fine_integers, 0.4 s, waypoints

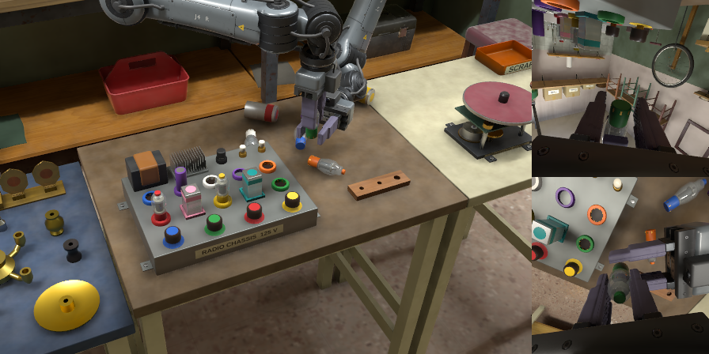R 249 70 195, 0 0 -100, -62 78 0, 27. L 248 71 155, 62 -79 0, 79 62 0, 37. Base. Camera 1132 -442 880, -70 32 -64, 41 91 2
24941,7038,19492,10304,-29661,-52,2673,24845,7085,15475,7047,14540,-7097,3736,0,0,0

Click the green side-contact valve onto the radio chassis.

25558,5558,18856,10498,-29592,-54,47,23847,8158,15464,7188,14812,-7014,6136,-2,8,0
